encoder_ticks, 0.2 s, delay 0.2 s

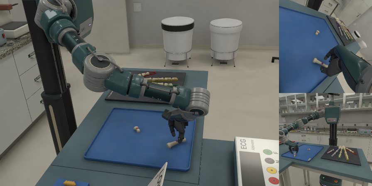R joints 60 38 -72 47 105 -94 -123, 539 -270 40, -1 0 -100, -60 80 0, 16, tips 15 25 124, 15 69 125, 6 44 74, -10 40 66, -22 39 60. Torso joints 824. Base. Camera 651 -1130 687, -24 85 -47, 97 24 -6
2735,2481,1233,2579,3239,980,645,16,15,25,124,15,69,125,6,44,74,-10,40,66,-22,39,60,824,0,0,2048

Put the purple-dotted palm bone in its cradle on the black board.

2728,2471,1231,2563,3237,988,635,9,15,30,124,15,65,125,6,43,74,-10,40,65,-21,39,60,824,0,0,2048
